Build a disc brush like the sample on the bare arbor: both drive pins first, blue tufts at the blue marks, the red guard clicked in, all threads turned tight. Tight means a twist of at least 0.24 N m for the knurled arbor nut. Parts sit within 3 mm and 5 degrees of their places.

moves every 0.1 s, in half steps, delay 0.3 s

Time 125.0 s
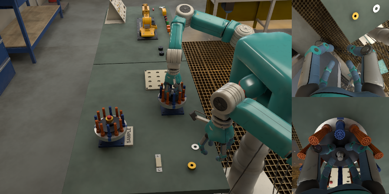C538 R531694509501600500426501567034t500477622i523500623m500524623r476500622e549617576 L554657382500600500480500598045t500529623i529500623m500471623r471500623e607620337

hold
R502496500i503500500 L502500502i499500500m500501500r501500500
R502488500t500498500m500501500 L501512516
R502478502i502500500m500501500r499500500 L501528534
R500468502e506480502 L502546552
R500462502e508476504 L501562568
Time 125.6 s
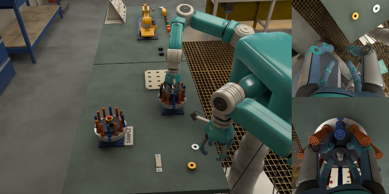C538 R531694509501600500426501567043t500472623i528500623m500529623r471500623e549617576 L554657382500600500480500598045t500529623i529500623m500471623r471500623e607620337

R502454502 L501568576
R500448506t500503500i496500500m500496500r504500500 L501570578
R497450516t500511500i489500500m500488500r511500500 L501570578
R497458528i489500500r511500500 L501572578
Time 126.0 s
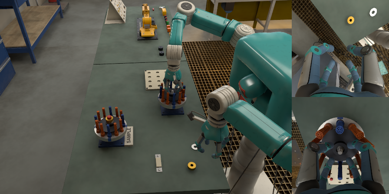C538 R531687509501600500426501567046t500471623i530500623m500530623r470500623e550612577 L554669395500600500480500598044t500529623i528500623m500472623r472500623e598627342

R497464538t500503500i496500499m500496499r504500499 L501572578
R494470542t500511495i482500492m500482492r518500492 L501570576
R492482548t500501500i497500499m500497499r503500499 L501570576
R492492550t500512495i483500492m500483492r516500492 L501570576500502500500
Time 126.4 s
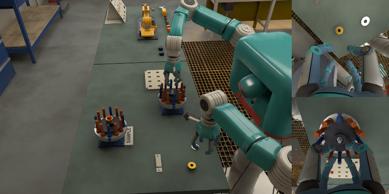C538 R531678512501600499426501567029t500479623i522500623m500522623r478500623e553609580 L553684410500600500480500598044t500529623i528500623m500472623r472500623e590634348

R492498546t500497503i505500504m500505504r495500504 L501570576
R495498538t500504499i494500498m500494498r506500498 L501570570
R497498530t500511494i484500491m500484490r516500491 L502558550
R497498524t500497502i506500503m500506503r494500503 L503542530
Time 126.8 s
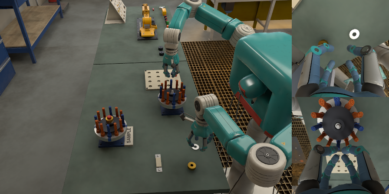C538 R529674522501600499426501567013t500485621i512500619m500512620r488500619e559609588 L553700427501600500481500598044t500529623i528500623m500472623r472500623e580645361

R499498514r490500505 L501522514
hold
hold
hold
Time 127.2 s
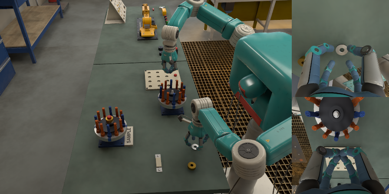C538 R527674530501600499426501567003t500491619i507500618m500507619r493500618e563609592 L553714439501600500481500598044t500529623i528500623m500472623r472500623e576653371

Rm500501500
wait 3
L504506500
L506514500
L504518500
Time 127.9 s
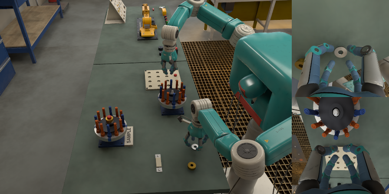C538 R527674530501600500426501567021t500483623i517500623m500517623r483500623e563609592 L553714439500600500481500598044t500529623i528500623m500472623r472500623e576654372

L502516500
L502508500
hold
Lt500495500i495500500m500505500r504500500
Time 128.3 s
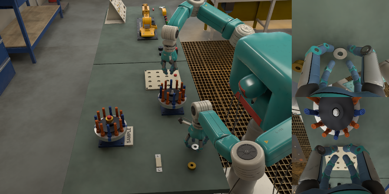C538 R527674530501600500426501567021t500483623i517500623m500517623r483500623e563609592 L554718439500600500481500598044t500529623i528500623m500472623r472500623e577656372

hold
Lt500495500r504500500
Lt500495500i495500500m500505500r504500500
Lt500495500i495500500m500504500r504500500
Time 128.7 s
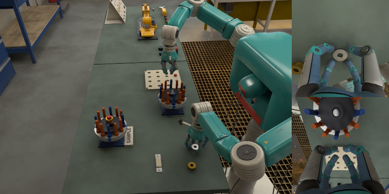C538 R527674530501600500426501567021t500483623i517500623m500517623r483500623e563609592 L554718439500600500481500598038t500526623i525500623m500474623r474500623e577656372

Lt500495500i495500500m500504500r504500500
Lt500500499i499500500m500499500r504500500
Lt500498499i498500499m500502499r501500499
Lt500494498i492500497m500508497r506500498
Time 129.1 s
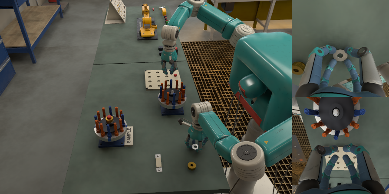C538 R527674530501600500426501567021t500483623i517500623m500517623r483500623e563609592 L554718439500600500481500598030t500521624i522500624m500478623r478500623e577656372

Lt500493498i490500496m500510497r508500497
hold
L502498500m500508497
L502498500i494500498
L502498500t500497498i493500497m500507497r506500497
Lt500497499i492500497m500508497r507500497
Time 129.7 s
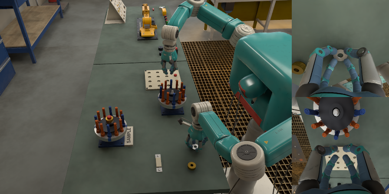C538 R527674530501600500426501567021t500483623i517500623m500517623r483500623e563609592 L554718439500600500481500598022t500517622i518500622m500481622r481500622e576656372

L502496500t500496498i490500496m500509496r509500496
L502494500t500495498i489500495m500511495r510500496
Lt500494497i488500494m500512494r511500495
L500486500r512500495
L500474500
L502458500
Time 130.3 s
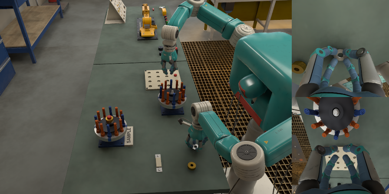C538 R527674530501600500426501567021t500483623i517500623m500517623r483500623e563609592 L554718439500600500481500598021t500516622i518500622m500482622r481500622e576656372

L502440500
L502438500
L502452500
L502470500
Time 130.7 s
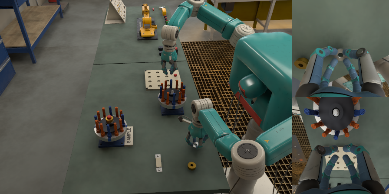C538 R527674530501600500426501567021t500483623i517500623m500517623r483500623e563609592 L554711439500600500481500598021t500516622i518500622m500482622r481500622e576651371

L502484500
hold
hold
hold
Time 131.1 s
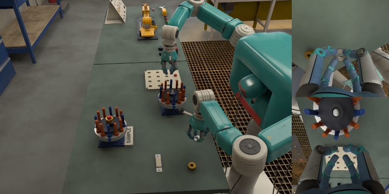C538 R527674530501600500426501567021t500483623i517500623m500517623r483500623e563609592 L554702439500600500481500598021t500516622i518500622m500482622r481500622e575647371

B500500496
B499500485
B499500468
L504496504 B498499453
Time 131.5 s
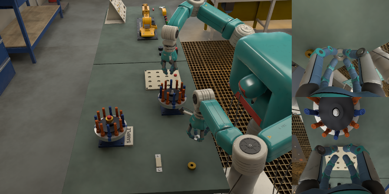C538 R527674530501600500426501567021t500483623i517500623m500517623r483500623e563609592 L554702439500600500481500598021t500516622i518500622m500482622r481500622e575647371

R502498502 B497498443
R502498502 B497496436
L500498500 B498494433
L500498500 B498492435
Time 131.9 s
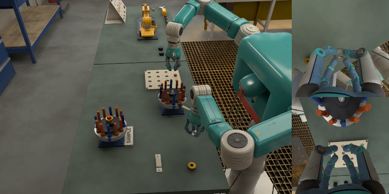C538 R535674540500600499433501575021t500483623i517500623m500517623r483500623e574609598 L552702448500600500491500600021t500516622i518500622m500482622r481500622e567647376

B497489442
R500498500 B498487452
B499485463
B499484480
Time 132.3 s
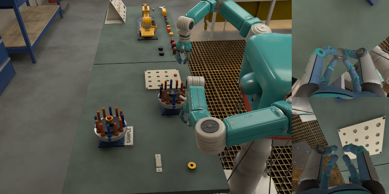C538 R552674560500600499450501587021t500483623i517500623m500517623r483500623e605609608 L549702465500600500512500599021t500516622i518500622m500482622r481500622e547647393

R498498498
hold
hold
hold
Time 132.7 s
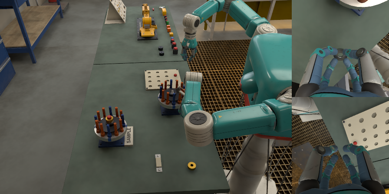C538 R558675564500600499456501590021t500483623i517500623m500517623r483500623e614609609 L549702470500600500519500598021t500516622i518500622m500482622r481500622e543647399

L500498498
hold
hold
hold
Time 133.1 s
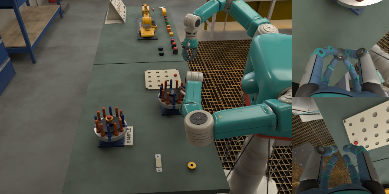C538 R558675564500600499456501590021t500483623i517500623m500517623r483500623e615609609 L549702470500600500519500598021t500516622i518500622m500482622r481500622e543647399

hold
L502478500 B500500500
L502456502
L502430512
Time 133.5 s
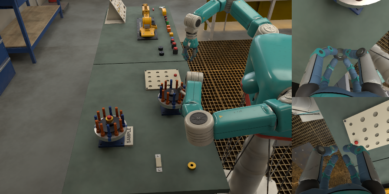C538 R559674565500600499457501590021t500483623i517500623m500517623r483500623e615609609 L549702470500600500519500598021t500516622i518500622m500482622r481500622e543647399

R498498498 L487420522
R494500498 L476426545
L474436565
L469450579
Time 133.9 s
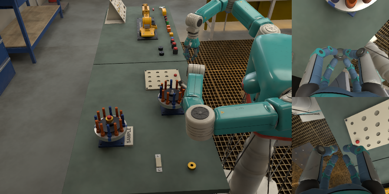C538 R560675565500600499457501590021t500483623i517500623m500517623r483500623e617609609 L548689473500600500520500598021t500516622i518500622m500482622r481500622e542640402

L465464585
L463472587
L463478587500502502500
R504496500 L467504579
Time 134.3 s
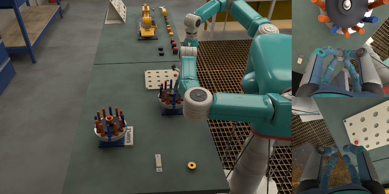C538 R559674564500600499457501590021t500483623i517500623m500517623r483500623e615609609 L542679487501600500520500598021t500516622i518500622m500482622r481500622e542634414

R506496502 L473532567
L482544539
L493540514
L500524500
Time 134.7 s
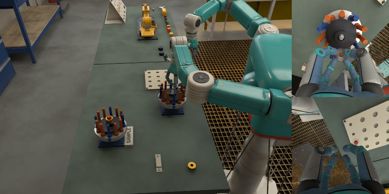C538 R559674565500600499457501590021t500483623i517500623m500517623r483500623e615609609 L533680507500600500520500598021t500516622i518500622m500482622r481500622e549631437

hold
hold
hold
L500500502
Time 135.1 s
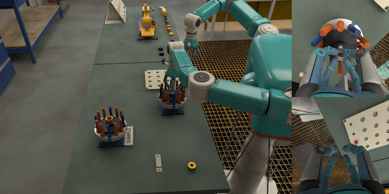C538 R559674564500600499457501590021t500483623i517500623m500517623r483500623e615609609 L532686509500600500520500598021t500516622i518500622m500482622r481500622e549634439

L498502504
L500504504
L502506502
L502508500
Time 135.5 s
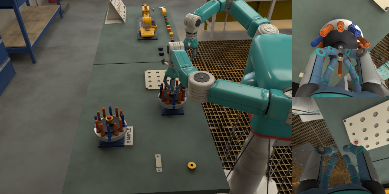C538 R559674565500600499457501590021t500483623i517500623m500517623r483500623e615609609 L531686509500600500520500598021t500516622i518500622m500482622r481500622e550634440

L502508498
L502508498
L500508500
L502508500t500495497i489500495m500510495r510500495
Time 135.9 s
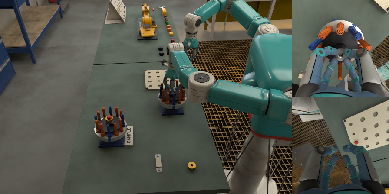C538 R559674565500600499457501590021t500483623i517500623m500517623r483500623e615609609 L531688509500600500520500598021t500516622i518500622m500482622r481500622e550635440

L502508500t500501500i496500498m500503498r503500498
L502506500t500507501i505500500m500496500r496500500
Lt500509502i508500501m500493501r493500501
Lt500508502i509500502m500492502r493500502
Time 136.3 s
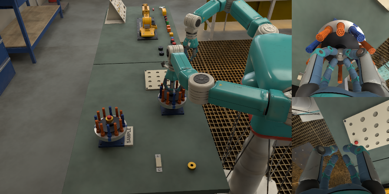C538 R559674565500600499457501590021t500483623i517500623m500517623r483500623e615609609 L531691509500600500520500598021t500516621i518500622m500482622r481500622e550637440

Lt500504501i505500501m500495501r495500501
hold
L502486500
L502468500
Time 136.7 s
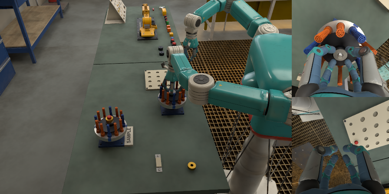C538 R559674565500600499457501590021t500483623i517500623m500517623r483500623e615609609 L531691509500600500520500598037t500525623i525500623m500475623r475500623e550637440

L502442496
L502418490500498500500
L505424468500492500500t500504500i504500500m500497500r497500500
L510458434500480500500
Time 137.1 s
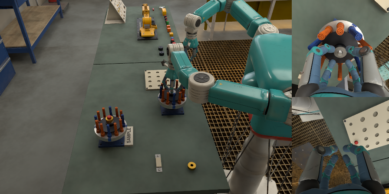C538 R559674565500600499457501590021t500483623i517500623m500517623r483500623e615609609 L531687509500600500520500598038t500525623i526500623m500474623r474500623e550635440

L513494410500472498500i503500500m500497500
L514518404500472500500e474530403
L513530408500472500500e482536405
L513534408500472500500e488528405
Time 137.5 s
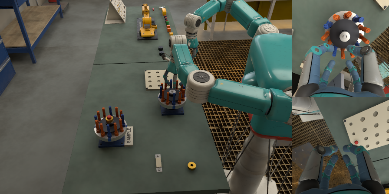C538 R559674565500600499457501590021t500483623i517500623m500517623r483500623e615609609 L533675496500600500507500600044t500529623i529500623m500472623r471500623e545629426

L514538404498472498500
L514534406500472498500
L516534407500470500500
L516534407500472500500
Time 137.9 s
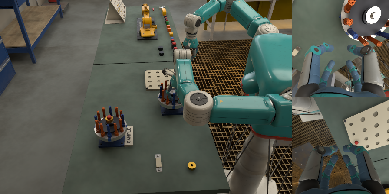C538 R559675565501600499457501590021t500483623i517500623m500517623r483500623e615610609 L536683476500600500485500599045t500529623i529500623m500471623r471500623e542636404

L513534408500472500500
L512536406500472500500
L514536406500472498500
L516534407500472498500
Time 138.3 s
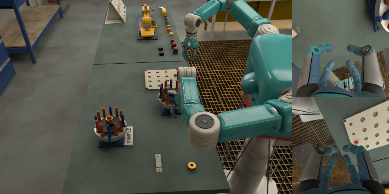C538 R559674565500600499457501590021t500483623i517500623m500517623r483500623e615609609 L539691455499600500464500593045t500529623i529500623m500471623r471500623e545641383

L514534406498472500500
L514536406498472500500
L513536408500472500500
L513538410500472500500
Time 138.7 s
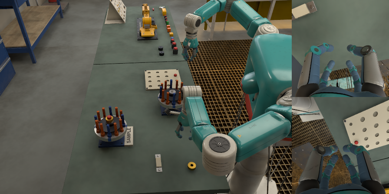C538 R559674565500600499457501590021t500483623i517500623m500517623r483500623e615609609 L542699437500600500447500585045t500529623i529500623m500471623r471500623e551643368

L511538426500478500500
L508534450500486500500
L505522472500492500500
hold
